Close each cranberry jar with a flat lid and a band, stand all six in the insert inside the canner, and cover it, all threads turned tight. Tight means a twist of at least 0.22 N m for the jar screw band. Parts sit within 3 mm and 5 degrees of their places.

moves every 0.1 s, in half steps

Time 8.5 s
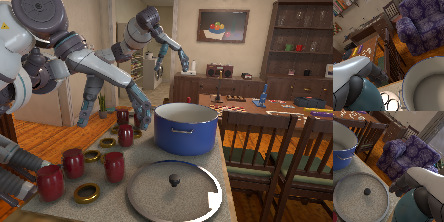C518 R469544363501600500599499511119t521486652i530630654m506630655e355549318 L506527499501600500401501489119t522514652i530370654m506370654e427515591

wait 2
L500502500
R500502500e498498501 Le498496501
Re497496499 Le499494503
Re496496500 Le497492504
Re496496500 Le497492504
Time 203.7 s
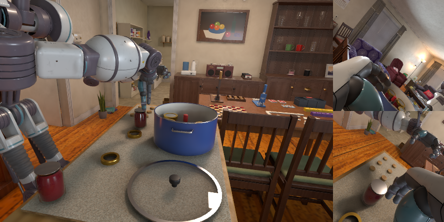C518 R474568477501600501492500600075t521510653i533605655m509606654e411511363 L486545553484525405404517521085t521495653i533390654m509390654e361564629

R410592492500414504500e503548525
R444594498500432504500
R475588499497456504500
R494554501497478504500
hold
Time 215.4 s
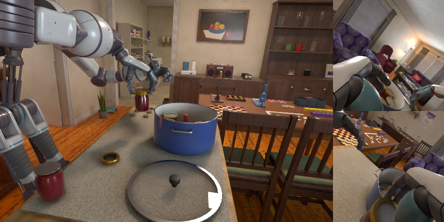C518 R472551480506600505599494515063t521516653i534600655m509599654e415490361 L488545533466528410409513538088t521496653i533388654m509388654e377563625

R501470475507412483500e417468414 L519506369511540510500
R501470479506420484500e431464435 L516504381511536508500
R503470483504432485500e451460457 L513502398508532507500
R501476484505440487500e464458471 L510504409507528505500
R500482487503444488500e478446482 L505506418507524505500
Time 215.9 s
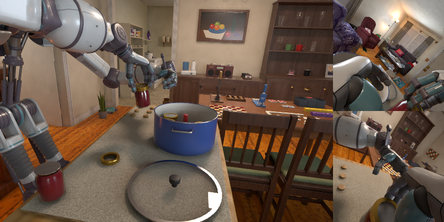C518 R473544475514598514562480576063t521516653i534600655m509599654e399480346 L491546501435530430427501568088t521496653i533388654m509388654e406561607

R503480488500452487500e488444493 L498504426506522504500
R503480488500456487500e491464495 L491508435504520505500
R501482488499458489500e493498495 L489508436504518503500
R502482486499456489500e491542491 L476514432504516503500
R501474484498450486500e491570491 L449520420503510501500
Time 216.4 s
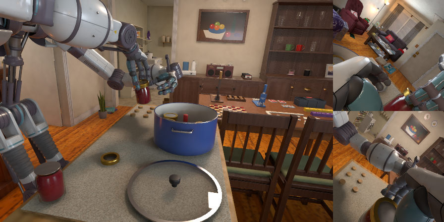C518 R473540472519596518528477593063t521516653i534600655m509599654e396476344 L487548486424530443439496579088t521496653i533388654m509388654e418560593

R500474482498456487500 L436526426503504501500
R497486490499476494500 L445522451
R500492500 L471508481
L489504496
hold
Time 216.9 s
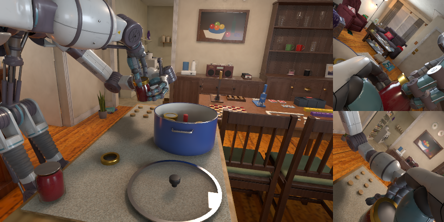C518 R474536470521595521507477597063t521516653i534600655m509599654e396483344 L477553474423530444440495580088t521496653i533388654m509388654e414565590

hold
hold
R497496499502500499500
hold
hold
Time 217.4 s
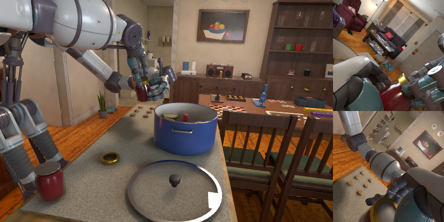C518 R474536470521595522507476597063t521516653i534600655m509599654e396484344 L477552474423530444440495580088t521496653i533388654m509388654e414565590

hold
R500498500496476495500 L493504495t500496500i500503500m500502500
R500498500490450489500 L483506488t500493500i500506500m500505500
R499500503486426485500e551520542 L480508485
R499498503482412480500 L482508486498500501500t500494500i500506500m500505500
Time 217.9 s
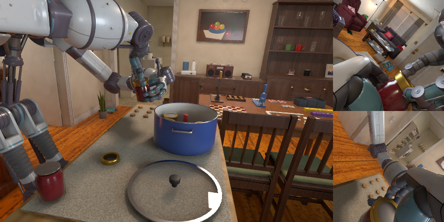C518 R473537470521595523467485593063t521516653i534600655m509599654e401487348 L474554472423530444440495580077t521490653i533394654m509392654e413566590

R497496504481404478500e572498567 L483508488499500503500t500495500i500506500m500505500
R497498504480402481500 L481510487499500503500t500495500i500506500m500505500
R497496504479402479500e573478578 L481506487t500496500i500505500m500505500
R496498502477402480500 L481508487t500496500i500505500m500505500
R497496499477402480500e560464573 L484504490t500496500i500505500m500505500
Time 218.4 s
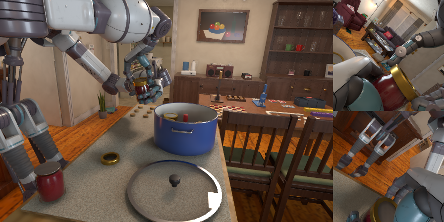C518 R473537470519595524406511533063t521516653i534600655m509599654e419485366 L469556469422529444441495580062t521483653i533402654m509400654e410568589

R497496499477402480500 L488504493t500496500i500505500m500505500
R497496499478402477500e543460562 L494502496t500496500i500505500m500505500
R497498499478406477500 Lt500496500i500505500m500505500
R497496499480418481500e523444542 Li500504500m500505500
R497498499484436485500e515436531 Lt500496500i500504500m500505500
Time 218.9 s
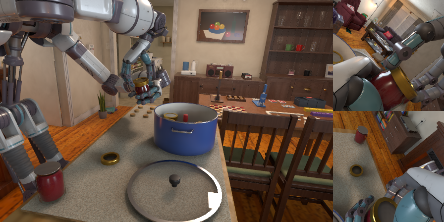C518 R472537470518596523413526458063t521516653i534600655m509599654e428476380 L468556468422529444441495580050t521478653i533409654m509407654e409569589

R499494498489464492500 Li500504500m500505500
Lt500496500i500499500m500505500
Lt500496500m501505500
Lm501505500
Lt500496500m500505500
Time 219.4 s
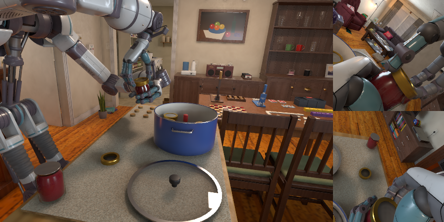C518 R472537470518596521422527444063t521516653i534600655m509599654e429471382 L468556468422529444441495580041t521473653i533409654m509415654e409569589

Lt500501500m500505500
Lm500505500
Lm500505500
Lm500505500
Lm500505500
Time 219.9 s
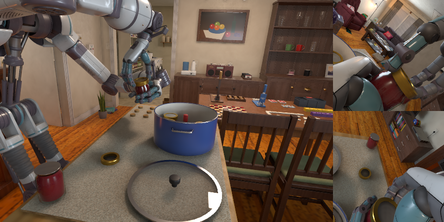C518 R472537470518596521422527444063t521516653i534600655m509599654e429471382 L468556468422529444440495580039t521474653i533408654m509422655e409569589

Rt503534494 Lm500505500
Lm500505500
Lt500497500i500501500m500501499
R499498498502504499500 L500500500498498501500t500492499i500503499m500501498
R500498500504522505500e496504491 L500500500498496501500t501488498i500505499m499503498
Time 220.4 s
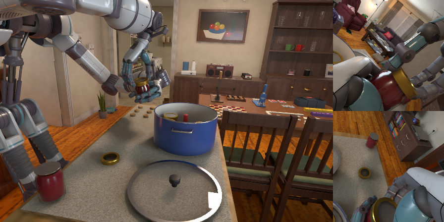C518 R472537470518596521421527445063t521516653i534600655m509599654e429471381 L468556468422528444440495580035t521473653i533409654m509425654e409569589

R500498500510546511500 L499500498499492498500
R501498502514572515500e484522472 L501498497498488496500i500504500m499506498
R501498502518588518500 L503500496496486497500m500506498
R500496500520592519500 L503500496496484497500i500502500
R500500500521592521500 L501500497498484496500
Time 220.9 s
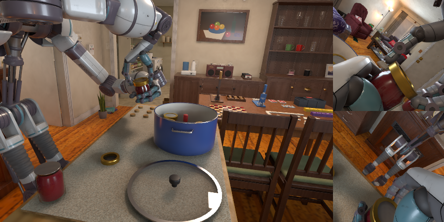C518 R473537470519596521402518507063t522516653i534600655m509599654e424477373 L469556467429528435432499573030t521470652i533413654m509427653e404572592

R500498500521594521500 L501498497498484496500
R501498502521596521500e441532428 L504498498496486497500
R498498501523596520500e435522425 L503500496496486497500
R498498501523596520500 L503500496496484497500
R497500499523596520500e425512427 L501500497498484496500t500491499m500503499
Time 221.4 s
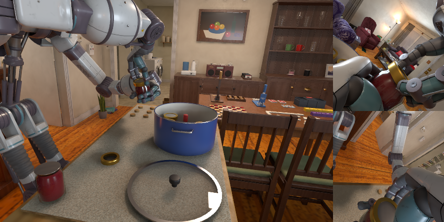C518 R474537470520596520450493586063t522515653i534600655m509598654e410485356 L470556466442528424421503561030t522470652i533413654m509427653e398574594

R498496501523594520500e427494435 L503498496498486496500
R498496501521584516500 L503496496496488497500
R498502501519570513500e450480460 L501502497497490499500
R498500501517562512500 L501502497499490498500
R498496501514554511500 L501498497499492498500
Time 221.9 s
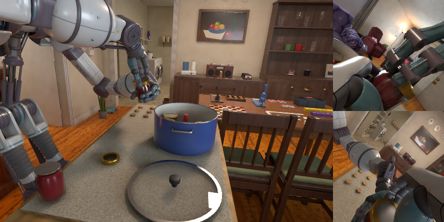C518 R474537469521596520513477596063t521515653i534600655m509598654e396479344 L471556466450528418415506553030t521470652i533413654m509427653e393576596

R496498502512548507500 L500500496499492498500
R496500502510544506500 L500500496499494498500
R496498502511542508500e487502491 L498498496499494498500
R497498504511542508500e485548487 L498498496499494498500
R498500501511548508500e486582489 L500502496499492498500
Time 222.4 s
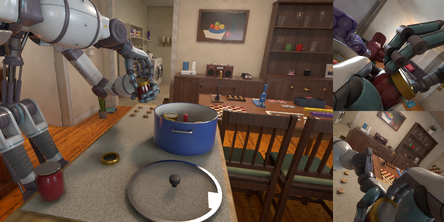C518 R474537469520596520556472578063t521515653i534599655m509598654e391478341 L472556465457528414412508547030t520470652i533413654m509427653e390577597

R500496500512554507500 L502498495497492499500
R498498501513556509500 L501500497497492499500
R498496501513562509500 L501498497498490496500
R499498503515572513500 L501500497498488496500
R498498501516582515500e541544536 L502500499497486499500
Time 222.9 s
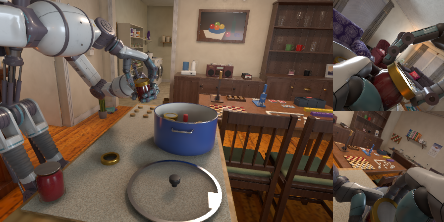C518 R474538469520596521592474530063t520516653i534599655m509599654e392494342 L473556465466526410408511538030t521469652i534412654m509427654e386579597

R498498501517590516500 L502500499496486497500t502492499
R498496501515590517500t507533494i497484498e573528565 L502498499498486496500
R496498502512578516500 L503500501498486496500i499503500
R498496501507558510500 L504498503496490497500
R497500499503532505500 L501500502499494498500
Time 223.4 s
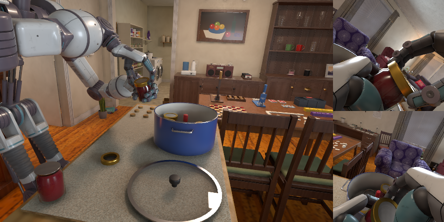C518 R474538469520596520594487468063t519516653i534600655m509599655e407502355 L474556464475525407405513529028t522468652i533412654m509428653e381581596

R497498499
hold
Rt509533494
Lt500496500i500502500m500501500
R498496501 L501502502t500499500i500501500m500501500
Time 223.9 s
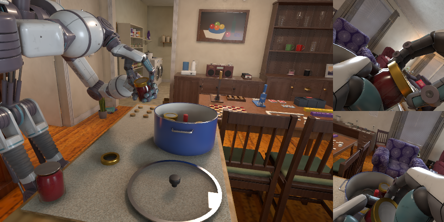C518 R473538469521596519593487465063t519516653i534600655m509599655e408502357 L474556464475526407405513529029t522469652i533412654m509428653e382581596

R499494498 Lt500501500i500499500m500499500
L501504502
R496486497e502486499 L501506502i500499500m500499500
R493470495e500478496 L499508503t500500499i500499500m500499500
R491450491e498472492 L499510503t500503500i500496500m500496500
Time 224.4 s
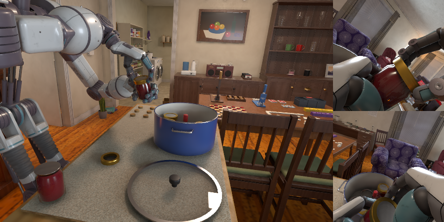C518 R473534468521596519592487464063t525515653i533600655m509598655e408500356 L474557465476526406405514528033t522471652i533409654m509426653e381581596

R487436486e497466488 L502516504t499508500i500490500m500487500
R493420486e500456491 L502516504t499514501i500486500m500480500
R510404493t501534494i497483498e510446502 L502514504t500514501i500486500m500478501
R539410508499500503500e528450522 L505508515t500513501i500489500m500481501
R578452529495502504500e550468549 L513492545t500511500i500491500m500485500
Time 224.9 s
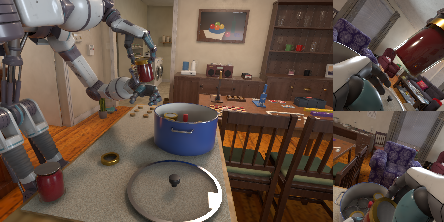C518 R476513467520596519592488464063t525515653i532600655m509598654e410489356 L475560467476526406405514528073t521488653i533392654m509399654e380582597

R607502544493502508500e562490570 L520484579t500509500i500492500m500488500
R620530551493502508500t500534494m501486497e563500576 L526474610
R618540548493502508500e558506579 L525472626497498499500t500502500i500499500
R612546544492504506500t499534494i499483498e555510582 L518474631499496498500t500499500
R608548541492504506500e551510584 L514474631499496498500t500499500i500503500
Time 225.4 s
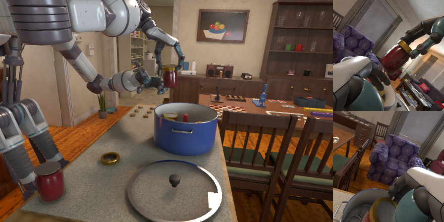C518 R506522479511599511592494462063t524516653i533600655m509598655e426488377 L481553497479526406404515525087t521495653i533386654m509390654e375574613

R607556542492502506500e548514586 L511476630499498498500
R601570540492502506500e541520585 L512478632499498498500i500503500
R588586536492504506500e534528579 L512478632499496498500
R565602524491504504500e523536567 L512478632499496498500
R533618513491502504500t500533493e512550548 L511482630499496498500
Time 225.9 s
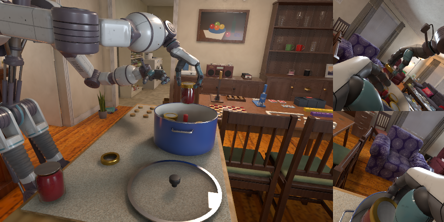C518 R528545487502600503592499460063t523516653i533600655m509599655e437494398 L484548532483526405404516522085t521495653i533389654m509390654e365566626

R511616504493502503500e503552530 L510478624
R500604500496502502500e497548517 L508482605
R498578501498502501500e495536509 L506488577500500500500
R498536501 L504494540
hold
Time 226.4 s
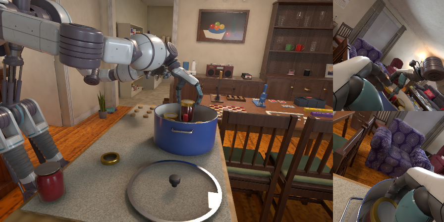C518 R529565487500600500591500459063t521516653i533600655m509599655e437504404 L486545553484526405404517521085t521495653i533390654m509390654e361562631

R499496498 L499500498
hold
hold
hold
L502500499
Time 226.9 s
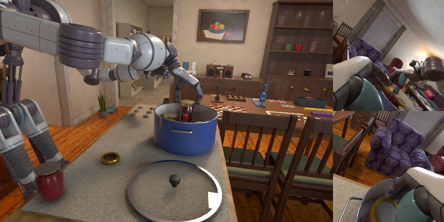C518 R529564487500600500591500459063t521516653i533600655m509599655e437504404 L486545553484526405404517521085t521495653i533390654m509390654e361562631

R498498501500498500500
hold
hold
hold
R499530498
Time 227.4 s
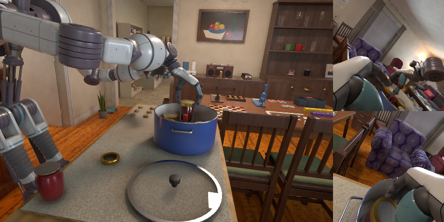C518 R529565487500600500591500459063t521516653i533600655m509599655e437504403 L487545553484526405404517521085t521495653i533390654m509390654e362562631

R499562498
R499574498e495536507
R500554500e496522506
R500532500e497514504
R498520501e497512504
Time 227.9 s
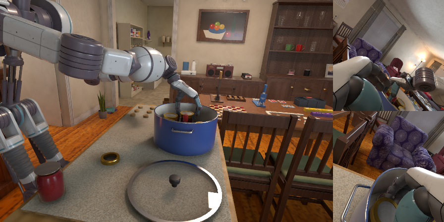C518 R529579487500600500591500459063t521516653i534600655m509599655e435511405 L487545553484526405404517521085t521495653i533390654m509390654e362562631

R498508501e498506501
R498498501499500498500e500498500
L500502500
hold
R500500500t501525496i498487498m500488497
Rt500508499i499496499m500496499
R500498500t500499500i500501500m500501500
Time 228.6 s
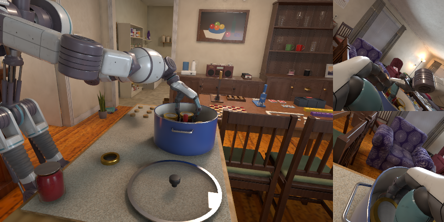C518 R529581487501600500591499459065t521515653i534601654m509600655e435512405 L486545553484526405404517521085t521495653i533390654m509390654e362562631

hold
R500496500i500501500m500501500
R500484500t500501500i500501500
R500466500t500498500i500503500m500503500
R499444498t500494500i500506500m500506500
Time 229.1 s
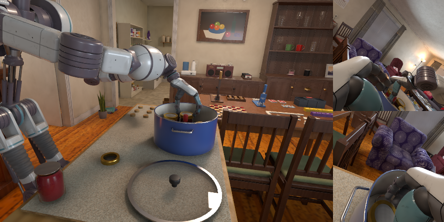C518 R529577487501600500591499459068t521513653i534603655m509601655e435511405 L487545553484526405404517521085t521495653i533390654m509390654e362562631

R492432493500496500500t500495500i500504500m500505500e501462475
R468426471500478500500t500498500i500501500m500502500e484456430
R440432444501458502500t500501500i500498500e460460384
R417452424501444502500e437470355
R407474416501434502500e419478350 L497498495500500500500
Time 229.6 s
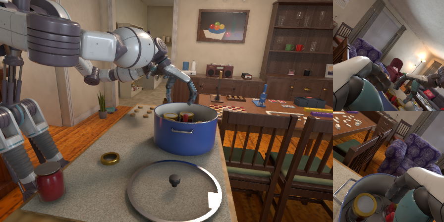C518 R515560475502600499600498490075t521510653i534606655m509606655e429501384 L486545553484526405404517521085t521495653i533390654m509390654e362562631

R404492415502432504500e407484356 L499500498
R406494419502430504500e399482367
R404500420502430504500e396482379
R405502417502432504500e393478392
R407500416502432504500
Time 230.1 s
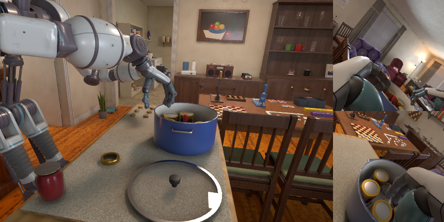C518 R490559454501600499586499551075t521510653i534605655m509606655e403496350 L486545553484525405404517521085t521495653i533390654m509390654e361562631

R407500418502434504500e400466421
R409504421503436505500e409470435
R415502423502436504500e414482446
R414506426502436504500e420498454
R412510422502436504500e425506463
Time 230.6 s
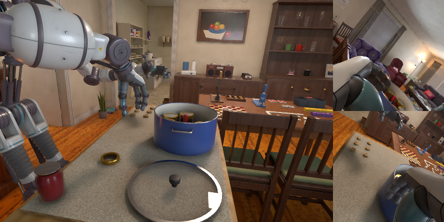C518 R467560434501600500544500590075t521510653i534605655m509606655e379491334 L486545553484525405404517521085t521495653i533390654m509390654e361562630

R412522422502434504500e435512471
R415536423502432504500e446514479
R431570440501432506500e480528494
R461596465500434504500e519540513
R482610486500448504500e540544523
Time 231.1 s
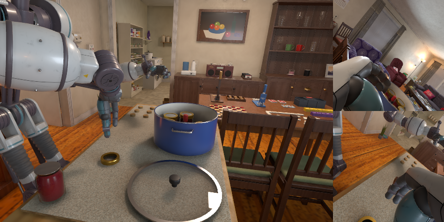C518 R450576419501600501486499599075t521510653i534605655m509606655e369497330 L486545552484526405404517521085t521495653i533390654m509390654e361562631

R496598497499468503500
R500562500498486501500
R496528500
R497504499
hold
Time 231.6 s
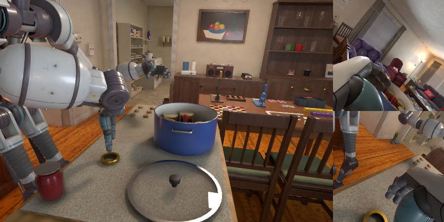C518 R450587419500600500477500597075t521510653i534605655m509606655e373502333 L486544553484525405404517521085t521495653i533390654m509390654e361562630

hold
hold
hold
R502502499
hold
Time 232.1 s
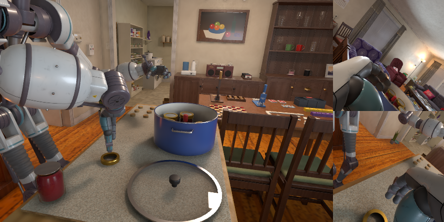C518 R450587419500600500477500597075t521510653i534605655m509606655e374503333 L486545553484525405404517521085t521495653i533390654m509390654e361562630

hold
hold
R500534500t500498500i500502500m500502500
R497566499
R497574499t500499500e506526508
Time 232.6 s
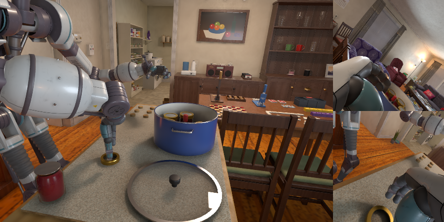C518 R450596419499600500477500597078t521509653i534607655m509607655e374506334 L486545553484525405404517521085t521495653i533390654m509390654e361562630

R501556497e506518508
R502538499e504512505
R498524501
R498510501
hold
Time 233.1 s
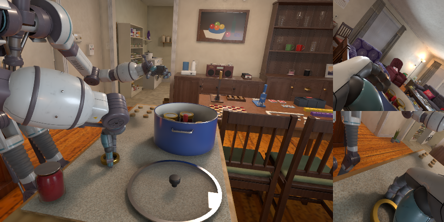C518 R450603419500600500477500597077t521509653i534607655m509607654e376509336 L486545553484525405404517521085t521495653i533390654m509390654e361562631

hold
hold
R500502500t500504500i500497500m500497500
R500500500t500506500i500495500m500495500
hold
Rt500505500i500495500m500495500
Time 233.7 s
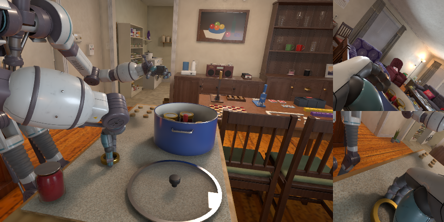C518 R450603419500600500477500597070t521513653i534603655m509604654e376509335 L486545553484525405404517521085t521495653i533390654m509390654e361562631

Rt500504500i500495500m500495500
Rt500499500i500500499m500495500
Ri500501500m500495500
Rm500499500
Rt501505500i500497500
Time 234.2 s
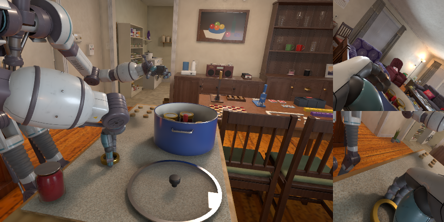C518 R450603419500600500477500597068t521513653i534603655m509600655e376509336 L486545553484525405404517521085t521495653i533390654m509390654e361562631

Rt501509500i499495500m500498500
hold
R497496495i500496500m500496500
R486478476500496500500t500507500i500495500
R470458452500488500500m500496499
